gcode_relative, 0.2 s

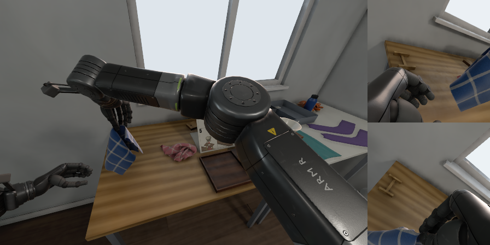R 557 164 1070, 0 -1 -100, 100 6 0, 0, tips 14 40 124, 21 51 126, 5 50 125, -12 47 122, -28 49 110. L 497 307 887, 7 -88 -47, -100 -5 -5, 34, tips 15 -23 124, 21 -71 126, 4 -72 125, -12 -72 122, -27 -74 109. Base. Camera 126 -9 1353, 82 -13 -55, -14 -99 2

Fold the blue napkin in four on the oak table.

T2 G91 G1 X3.1 Y-6.6 Z-6.2 A-6.5 B0.2 C1.2 S34.0
